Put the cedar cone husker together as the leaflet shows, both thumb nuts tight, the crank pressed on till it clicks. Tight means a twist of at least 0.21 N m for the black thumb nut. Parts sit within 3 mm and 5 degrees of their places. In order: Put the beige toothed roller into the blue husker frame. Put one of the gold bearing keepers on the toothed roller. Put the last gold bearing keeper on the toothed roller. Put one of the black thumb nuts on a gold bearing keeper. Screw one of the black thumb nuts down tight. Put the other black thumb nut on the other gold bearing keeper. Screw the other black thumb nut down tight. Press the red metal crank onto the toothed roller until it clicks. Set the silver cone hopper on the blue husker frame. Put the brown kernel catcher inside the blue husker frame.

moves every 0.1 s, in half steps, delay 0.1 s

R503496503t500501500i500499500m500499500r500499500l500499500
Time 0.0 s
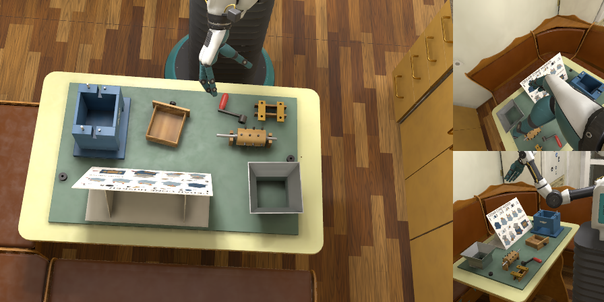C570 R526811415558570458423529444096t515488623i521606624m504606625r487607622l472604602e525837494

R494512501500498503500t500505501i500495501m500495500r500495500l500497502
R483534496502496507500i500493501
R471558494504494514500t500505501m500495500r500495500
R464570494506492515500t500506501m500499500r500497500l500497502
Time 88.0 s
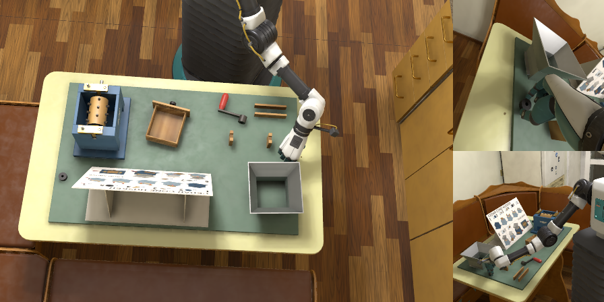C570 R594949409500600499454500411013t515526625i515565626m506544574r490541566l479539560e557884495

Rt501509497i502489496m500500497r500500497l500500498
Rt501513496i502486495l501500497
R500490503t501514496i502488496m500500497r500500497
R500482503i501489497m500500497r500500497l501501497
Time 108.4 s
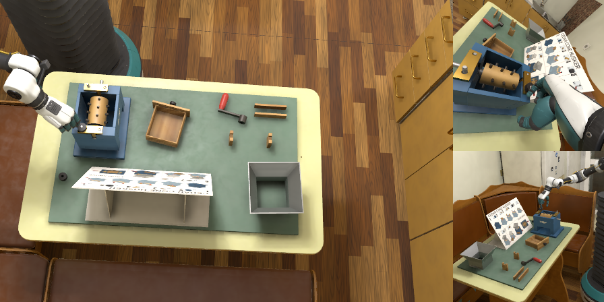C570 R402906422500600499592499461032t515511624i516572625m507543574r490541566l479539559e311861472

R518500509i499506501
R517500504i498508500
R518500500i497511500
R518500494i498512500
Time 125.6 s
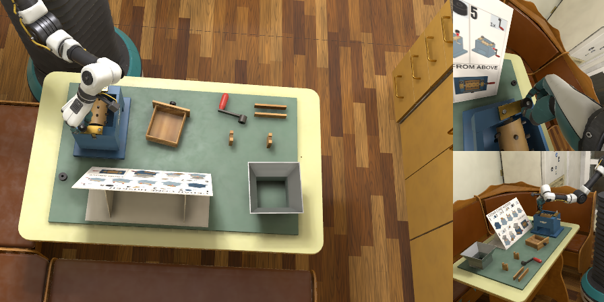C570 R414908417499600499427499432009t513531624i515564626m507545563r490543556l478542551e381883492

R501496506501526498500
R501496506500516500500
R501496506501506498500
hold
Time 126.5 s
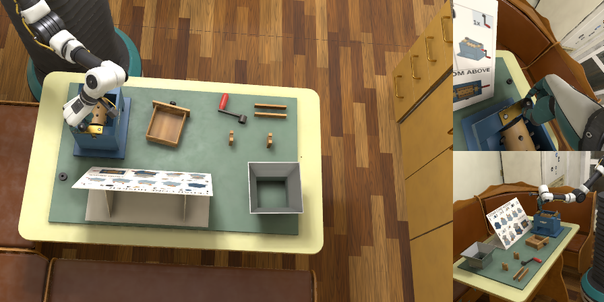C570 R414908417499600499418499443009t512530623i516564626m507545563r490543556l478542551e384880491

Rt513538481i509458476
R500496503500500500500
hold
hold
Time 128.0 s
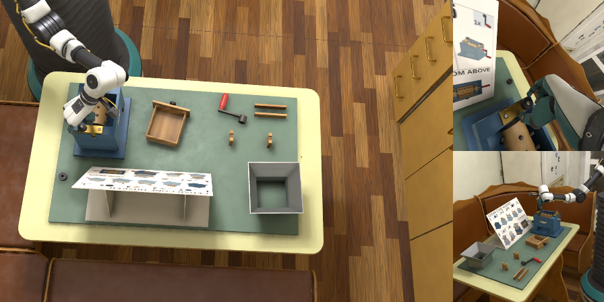C570 R414908417499600499418499443025t514519624i516575625m507544569r490542560l478540554e384880491

R499496504503474497500t500501500r500499505l501499504
R501496506503464497500t500501500m500500502
R499496504501460498500
R499496504500460500500l500500501
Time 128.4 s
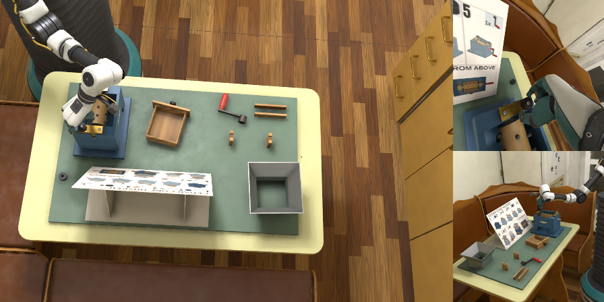C570 R414908417500600501427501432024t515520624i516573625m506544574r490540565l479539559e381883492

R497496503500460500500
R500496503500460500500
R500496503500460500500
R500496503498460499500
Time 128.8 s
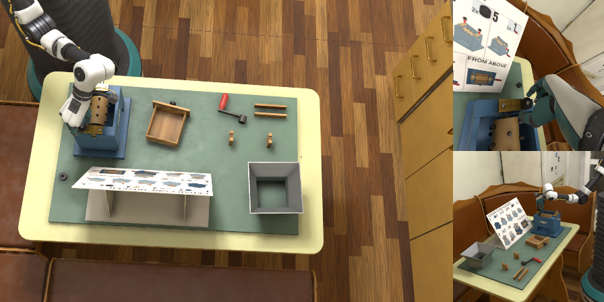C570 R414908417500600501448501414023t515520625i516573625m506543574r490540566l479539560e375887494

R499496502498462499500
R500496503498462499500
R500496503500460500500
R499498504500460500500
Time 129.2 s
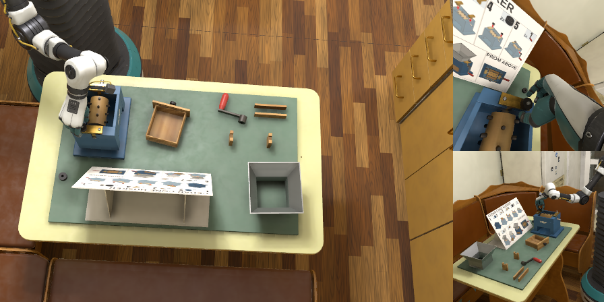C570 R414907417500600501474501403023t515520625i516573625m506543574r490540566l478539560e368890494

R500496503500460500500
R499496502498460499500
R499496502500460497500
R499496504501460498500
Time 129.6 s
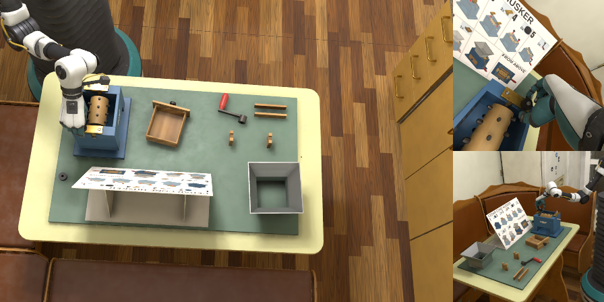C570 R414908417500600500502500400023t515520625i516573625m506543574r490540566l479539560e360891493

R499496504500462500500
R500496503498468499500
R500496503498478499500
R499496502500488500500
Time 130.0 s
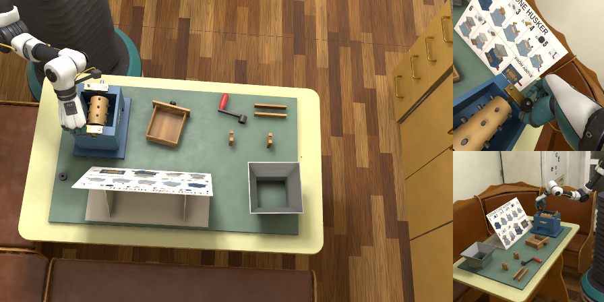C570 R414908417500600501528500404023t515520625i516573625m506543574r490540566l479539560e351890490

hold
hold
R499496502t500501500i499499501
R497496503t500505499i500497500
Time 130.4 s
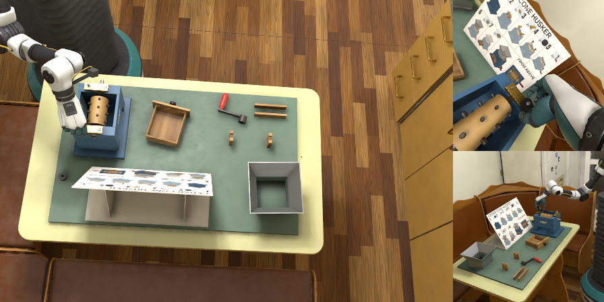C570 R414908417500600501533501406023t515520625i516573625m506543574r490540566l479539560e349890489

R497496503498498499500t500501500i499500500
Ri500500499
hold
hold
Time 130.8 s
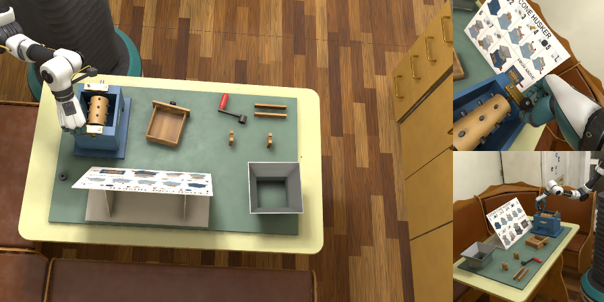C570 R413908417501600500534500406022t515521625i515573626m506543574r490540566l478539560e348890489

Ri500500501
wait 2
Rt500506500i500494500
hold
Rt500505500i500493500
Rt500505500i500494500
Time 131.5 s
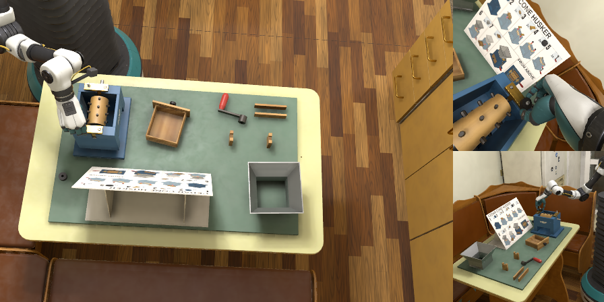C570 R413908417501600500534500406014t515526625i515567626m506543574r490540566l478539560e348890489

Rt500502500i500498500
Rt501515496i502484495m500500499r500500499l500500499
Rt503531488i505469487m500500497r500500497l501500497
Rt506541480i508460478
R500496503499508502500t506540480m500500497r500500497l501501497
R499494502500520503500t506538482i507462480m500500497r500500497
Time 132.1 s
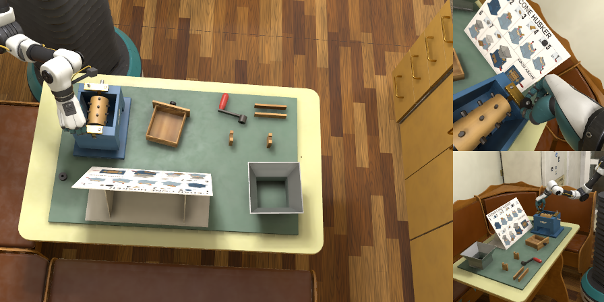C570 R413908417501600500534500406009t514530624i516564625m506544571r490540563l479539557e349890489

R499494502500530503500t506539481i507461480m500500497l500500498
R499494502500534500500t508540480i508459478m500500497r500500497l500500498
R497494503500534500500t508541479i508460478m500500497l500500498
R497494503499532502500m500500497r500501497l500501498
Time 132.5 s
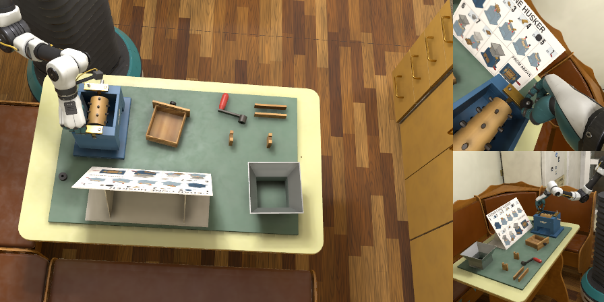C570 R413908417500600500517500401009t512530624i516564625m506544568r490540560l479540555e354891491

R497494503499532502500
R497494503499534502500t510540479m500500497l500501498
R497494503500530500500m500501498r500501499
R497494503500522500500
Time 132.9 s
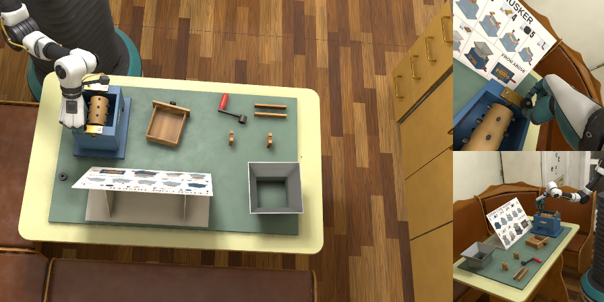C570 R414908417500600500495500400009t511530624i516565625m506544565r490541557l478541552e361891493

R497494503500516500500
R496494502499512502500t513541479m500501499r499501499l500501499
R496494502499512502500
R497494503500512500500
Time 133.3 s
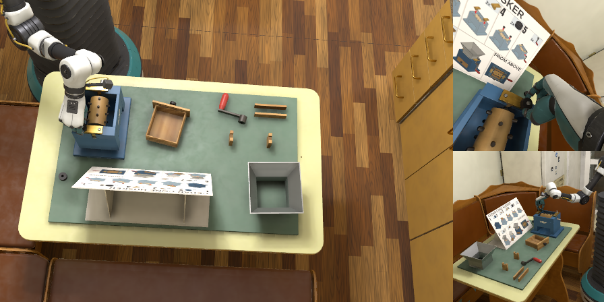C570 R414908417500600500483500402010t510530624i516564625m506545563r490542556l478542551e365891494

R500496503500496500500
hold
R497496503t515541479r500501500
hold
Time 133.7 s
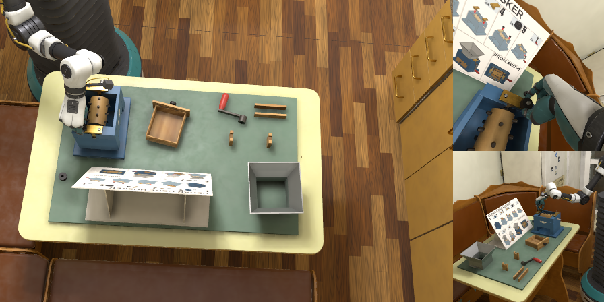C570 R414908417500600500484500401010t511530624i516564625m506546562r490542556l478542551e365891494

hold
R500496503500512500500
R500496503500520500500
R500496503500524500500
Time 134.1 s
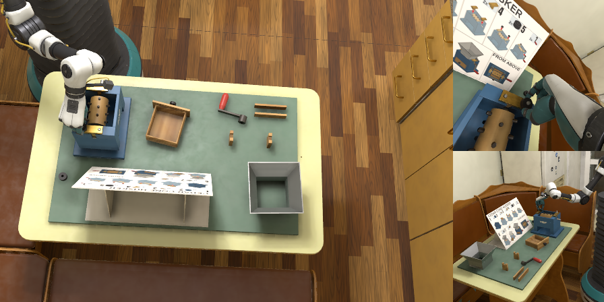C570 R414908417500600500480500402010t512530624i516564625m506546562r490543556l478542551e365891494

R496496505500524500500
R495496503500516500500t506538480
hold
hold
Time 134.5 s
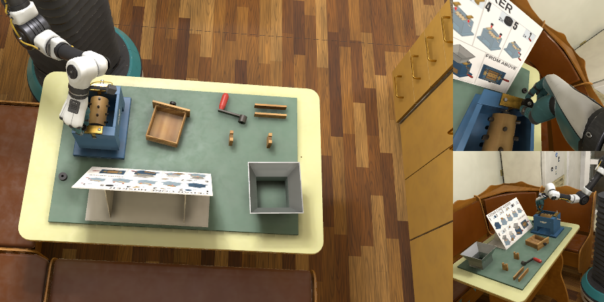C570 R414908417500600500468500405008t518532624i516564625m506545562r490543556l478542551e369890494

R497496503500500500500
hold
hold
hold
Rt504533485i506465483
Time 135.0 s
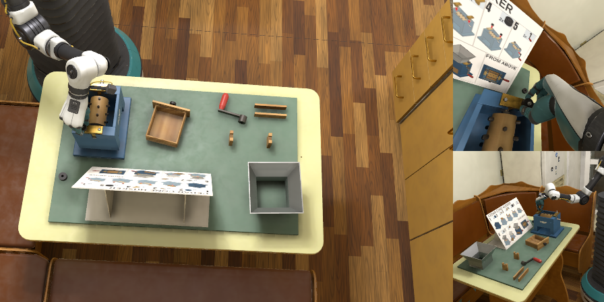C570 R414908417500600499469500405008t518532624i516564625m506545562r490543556l478542551e369890494

Rt502515495i502484495
Rt500499500i500501500
Rt501498500i500503500
Rt501496500i500504500
Rt499486500i500513500m500499504r500498503l501498503
Rt497486500i499514500m500499506r500497504l500499503
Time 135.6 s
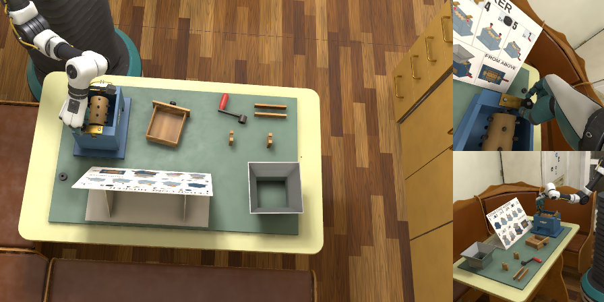C570 R414908417500600500468500405015t519527624i516569626m506545563r490543556l478542551e369889494

Rt497492500i499506500m500500506r500498507l501498506
Ri499499500m500500506l500499503
Rt499501500m500499505r500500504
R500494503m500499504l500500502
